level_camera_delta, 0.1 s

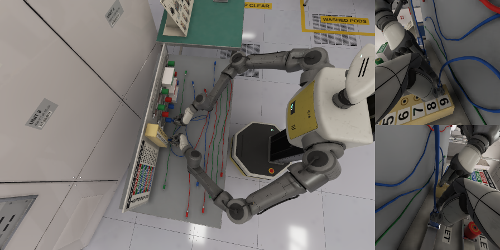R -159 1049 371, -85 50 14, -16 0 -99, 3, tips 16 37 135, 18 64 136, 7 48 68, -11 46 60. L -180 1066 241, -86 50 13, -15 0 -99, 3, tips 16 -38 134, 17 -66 136, 7 -48 68, -11 -46 60. Base. Camera 1877, -7 95 31, 100 7 0

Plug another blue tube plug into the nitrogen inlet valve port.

R500500500500500500506t499494500i498504499m500500501r500499502 L500500499500500500506t499505500i499496499m500500502r500501503 B500500500
